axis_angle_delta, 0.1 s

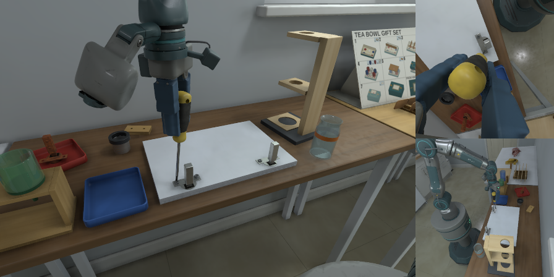R 451 74 161, 0 0 -100, -66 75 0, 30. Base. Camera 88 210 378, 73 -43 -53, -50 -86 1

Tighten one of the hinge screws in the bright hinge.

position: 0.1 0.0 0.0; rotation: 0.00 0.00 1.00 29.5; gripper: 2.0
base: 0.0 0.0 0.0
